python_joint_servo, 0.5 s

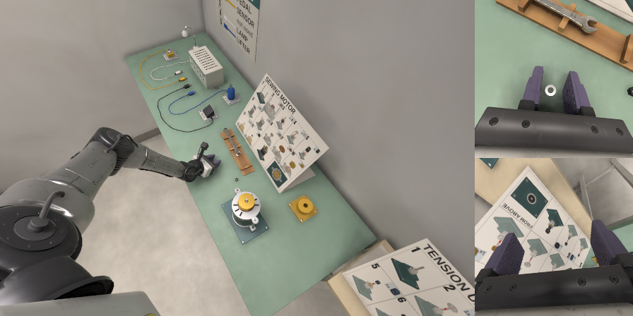R joints -22 46 25 118 52 -94 138, 326 -512 1108, 18 1 -98, -71 69 -13, 94. L joints 31 49 -93 62 -65 -30 -26, 469 456 843, 82 0 -57, 0 -100 0, 30. Torso joints 600. Base. Head 45 61. Camera 206 46 1732, 34 34 -88, 71 -71 0
right.servo_j([-0.380, 0.805, 0.435, 2.053, 0.901, -1.640, 2.406])
right.gripper.move(0.094)
left.servo_j([0.535, 0.862, -1.627, 1.085, -1.139, -0.529, -0.454])
left.gripper.move(0.030)
torso.move(0.600)
base.move(0.000, 0.000, 0.000)
head.move(0.787, 1.066)

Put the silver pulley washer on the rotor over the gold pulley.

right.servo_j([-0.381, 0.806, 0.436, 2.053, 0.902, -1.641, 2.405])
left.servo_j([0.532, 0.852, -1.626, 1.066, -1.150, -0.526, -0.443])
left.gripper.move(0.026)
